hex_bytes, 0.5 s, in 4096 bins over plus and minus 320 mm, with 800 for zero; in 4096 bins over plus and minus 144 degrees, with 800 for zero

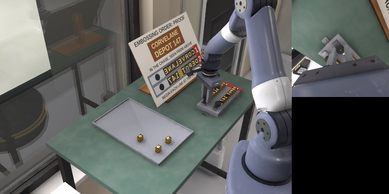R 246 828 1103, 0 100 1, -43 -1 90, 25. Base. Camera 874, -1 60 80, 100 2 0

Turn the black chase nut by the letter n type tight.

8008018008077FBB8ED3B800800800
